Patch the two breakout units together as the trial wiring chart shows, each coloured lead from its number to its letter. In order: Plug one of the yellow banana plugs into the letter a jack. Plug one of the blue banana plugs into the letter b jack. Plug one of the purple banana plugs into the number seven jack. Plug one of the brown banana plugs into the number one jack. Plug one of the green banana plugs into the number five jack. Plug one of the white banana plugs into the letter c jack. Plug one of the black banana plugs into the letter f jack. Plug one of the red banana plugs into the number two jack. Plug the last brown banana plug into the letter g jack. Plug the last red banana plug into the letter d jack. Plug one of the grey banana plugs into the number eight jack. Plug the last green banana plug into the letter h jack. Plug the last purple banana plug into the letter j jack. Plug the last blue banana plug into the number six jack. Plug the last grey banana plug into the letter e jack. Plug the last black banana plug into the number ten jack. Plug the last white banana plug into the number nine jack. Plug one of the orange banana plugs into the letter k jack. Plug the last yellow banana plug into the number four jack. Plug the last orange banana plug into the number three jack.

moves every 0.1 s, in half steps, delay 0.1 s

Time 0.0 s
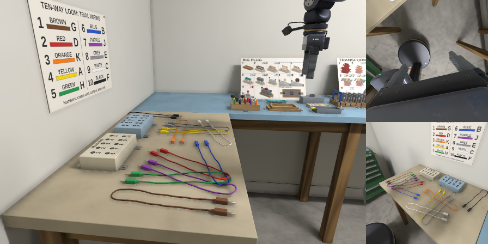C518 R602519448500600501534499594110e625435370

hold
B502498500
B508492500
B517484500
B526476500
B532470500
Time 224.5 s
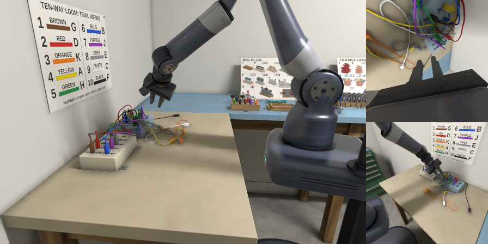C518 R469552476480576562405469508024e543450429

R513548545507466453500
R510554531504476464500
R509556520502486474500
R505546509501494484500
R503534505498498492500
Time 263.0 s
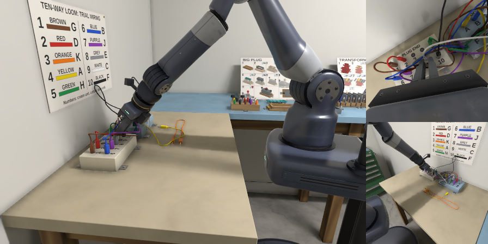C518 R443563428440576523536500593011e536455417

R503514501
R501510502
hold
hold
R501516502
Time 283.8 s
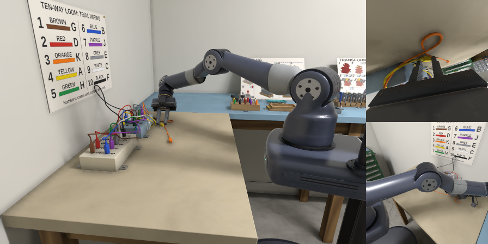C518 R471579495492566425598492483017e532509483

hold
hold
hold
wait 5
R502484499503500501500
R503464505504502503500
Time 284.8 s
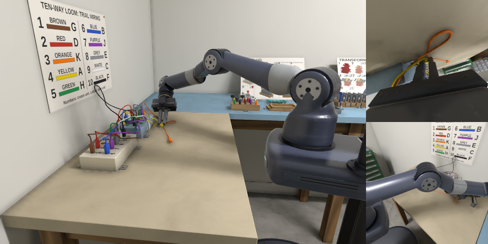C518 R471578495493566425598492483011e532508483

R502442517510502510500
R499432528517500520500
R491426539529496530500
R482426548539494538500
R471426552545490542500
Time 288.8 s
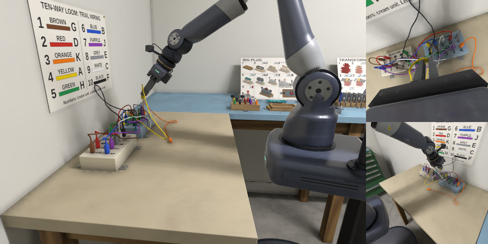C518 R458538462439579509513499599011e558442433

R491498462
R484500440500504500500
R476500425499510498500
R460502408499514498500
R444506403500516500500
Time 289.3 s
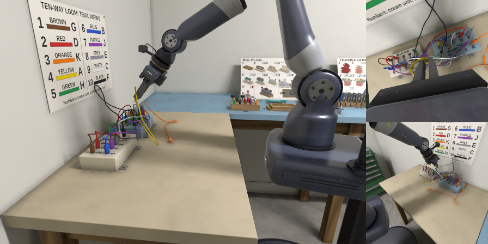C518 R452538445441580512519499598011e555442426

R425514411500518500500
R415524430498518501500
R423544457498516501500
R444560484500512500500
R470564500500508500500
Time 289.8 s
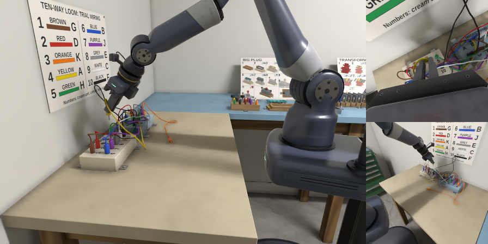C518 R433546429443580520532499595011e540451419

R492560506
R504546507
R507532505
R506516503
hold
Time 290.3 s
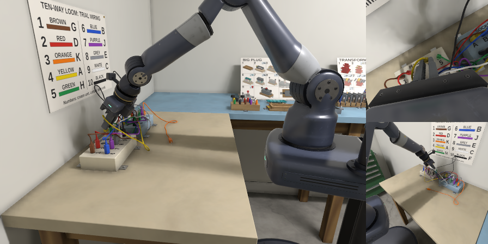C518 R431559430444580521534499594011e531459419

hold
hold
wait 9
R504500503502502504500
R504502503
R503504501502500504500
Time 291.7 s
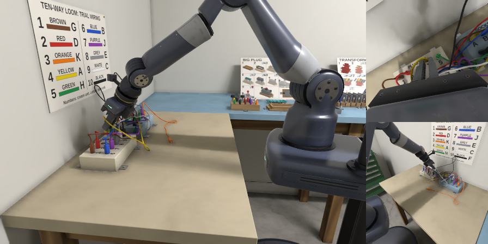C518 R432560430443579522535499594011e531459418

R502506499
R502508499
R503510501
R503512501
R503512501
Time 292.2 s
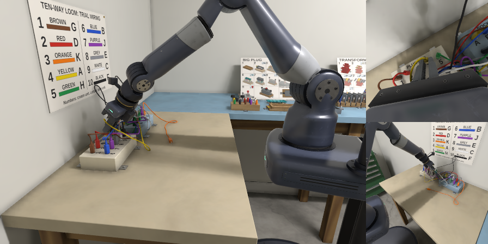C518 R431562430442578522535499594011e530460418

hold
hold
hold
R502514504
R502522504
R502528504
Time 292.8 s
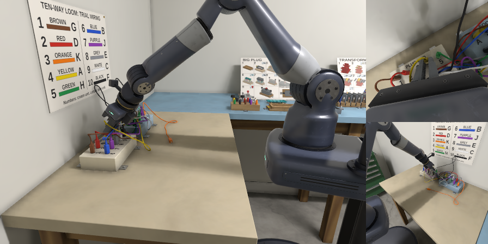C518 R431564430442578522534499594011e529462418

R504530503
R501532502
hold
R502516504
R502506504
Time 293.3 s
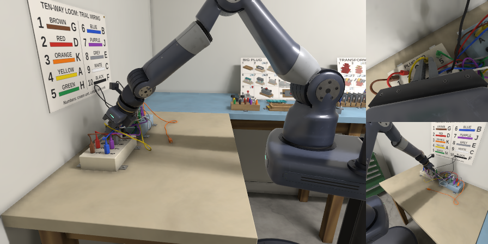C518 R431566430441578522534499594011e528462418

R502502504
R504498503
hold
hold
R504496503500500500513
hold
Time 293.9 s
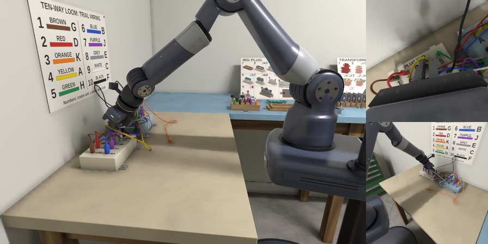C518 R431566430442579522534499594011e528462418

hold
hold
R504492500
R512478498
R524456499
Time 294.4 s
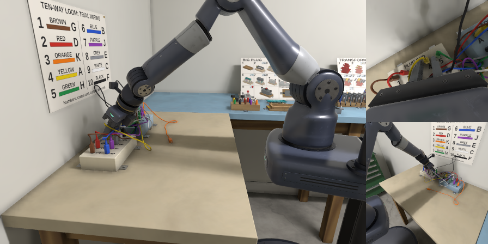C518 R432565430442579522534499594024e530461418

R536436499
R543424504494506497500
R546424510485512490500
R548432518475518482500
R552440525466524475500
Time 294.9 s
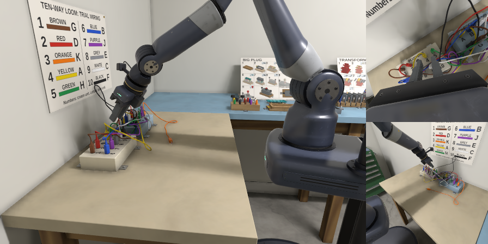C518 R442547431448583520540504592024e544449420

R554454530459530470500
R560468536454534468500
R562482540453534466500
R563494541450534465500
R561508542452534464500
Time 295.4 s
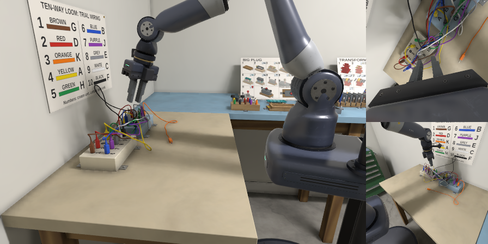C518 R457538440475597494567522571024e548447430

R560518545451536463500
R556526542452536464500
R556534542453534466500
R557544540452534464500
R552554538453534466500
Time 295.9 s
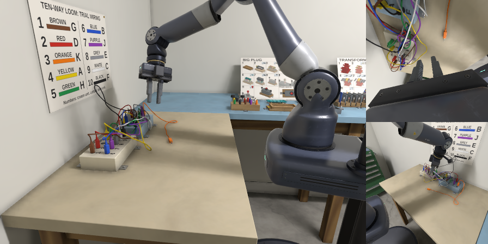C518 R473545451498589454592520534024e542455447

R545562533456532469500
R536564526463528472500
R525562518473520478500
R518562513482512487500
R513556507492506493500
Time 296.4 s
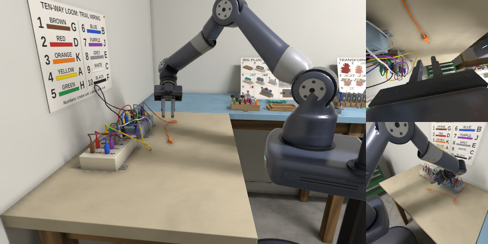C518 R482562458502568426600502505024e535471463

R508544502496504497500
R504526500
R503510501
hold
hold
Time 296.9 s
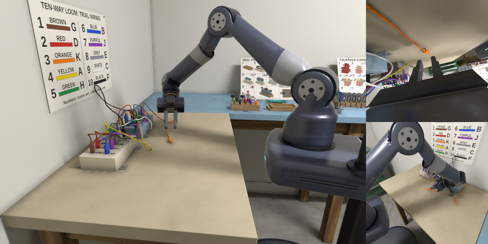C518 R484570459502565424600500503024e533475466

R502498499
hold
hold
R501498497
hold
hold
R502500499
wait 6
R501512486497488499500
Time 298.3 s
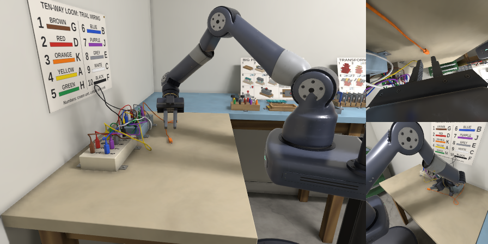C518 R483570459502565424600500503024e533475466

R500526470495476498500
R502532465493472499500
R505532468493474499500
R506526477496484500500
R503518485497492499500
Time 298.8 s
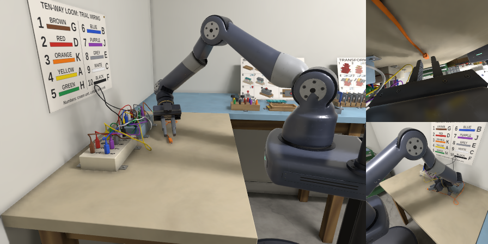C518 R484578451518561423597500523024e526484463

R503508494
hold
hold
hold
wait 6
R502498499501500502476
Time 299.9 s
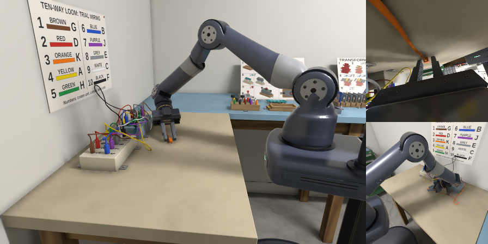C518 R484579450520561423597500525024e525485463

hold
R502498499500500500500
hold
hold
hold
R502492499
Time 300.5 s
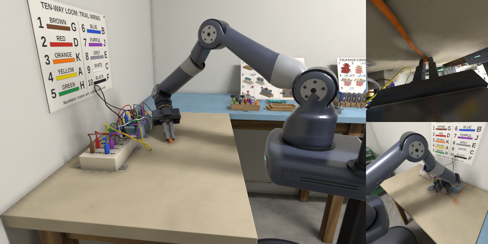C518 R484579450520561423597500525011e525485463

R502478495
R499458489502498504500
R496442484506496508500
R491434478512490514500
R485428472518482522500
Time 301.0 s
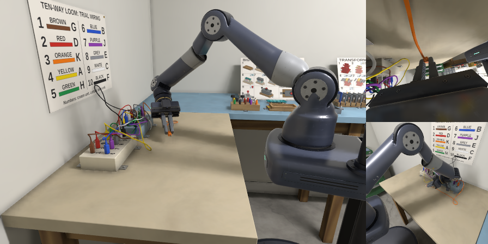C518 R483570448519564426596503527011e527478460

R475422466527476529500
R462418459533472537500
R451416454536470542500
R442422450536470542500
R429432447536470542500
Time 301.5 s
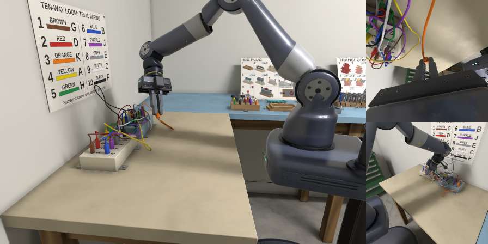C518 R471547436508589454580521555011e538456439

R419442446537468544500
R411456448537468544500
R402470452537468544500
R398488461536470542500
R394502470537468544500
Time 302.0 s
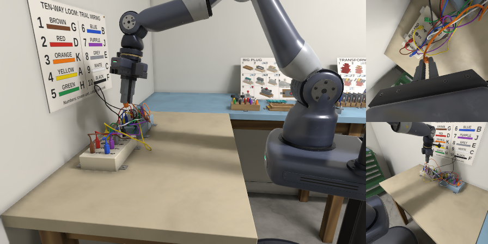C518 R445536422479597486550523584011e538453424

R399522481537468544500
R410546493534470543500
R434566503532472539500
R469576510529476534500
R499572512524482528500
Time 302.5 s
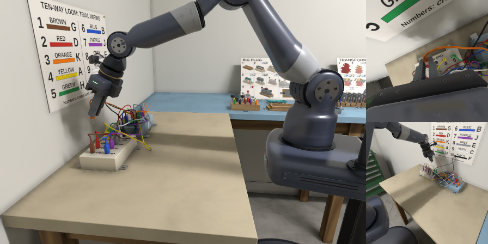C518 R425549420447584505519506598011e531459418

R522560511515488519500
R532544508507492510500
R531528506
R523516506
R514508504
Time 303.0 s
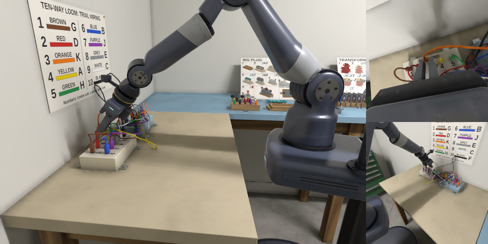C518 R430560421439579507512500599011e531459418

hold
hold
hold
hold
hold
